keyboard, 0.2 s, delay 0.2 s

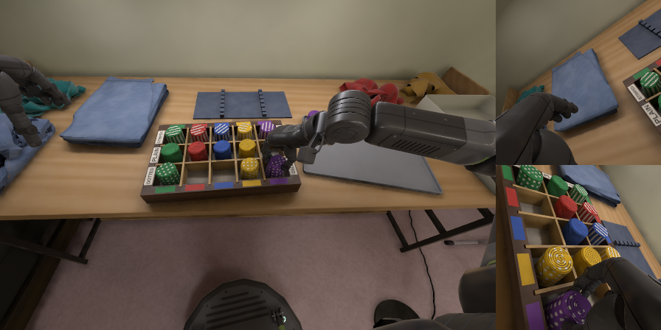R 92 397 317, 1 100 0, -78 1 63, 33, tips 15 22 125, 24 69 126, 6 70 126, -10 40 65, -22 39 59. L -361 229 278, 0 100 0, 19 0 -98, 96, tips 15 12 123, 21 -106 124, 4 -106 125, -13 -107 122, -28 -104 102. Base. Head -11 43. Camera 466, 3 79 61, 100 -3 0

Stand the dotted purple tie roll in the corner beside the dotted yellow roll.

R> f1 z23 thumb 0 -7 0 index 0 8 0 middle 0 8 0 ring 0 0 1 little 1 0 1
